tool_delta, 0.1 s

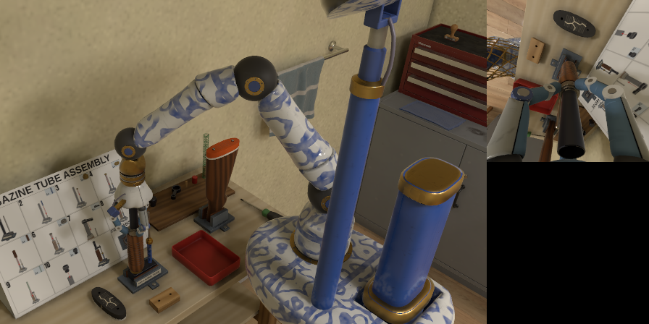R -216 908 1064, 0 100 0, -63 0 78, 27, tips 0 -20 145, 23 8 146, -17 11 146. Base. Camera 1095, 4 54 84, 100 -7 0

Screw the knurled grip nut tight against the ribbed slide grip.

R499501499500500499485t500518491i472493486m523484485
